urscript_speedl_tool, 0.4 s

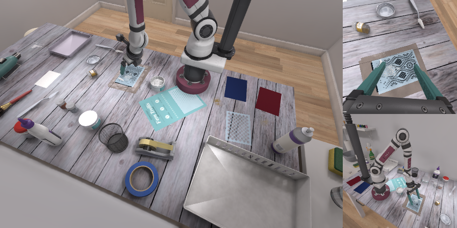R -205 547 611, -38 87 33, 66 0 75, 80. Camera 584, 2 85 52, 100 -2 0

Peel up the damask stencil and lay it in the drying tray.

speedl(in_tool([-0.026, 0.002, 0.046, 0.00, 0.00, 0.00]), a=5)
rq_move(0)
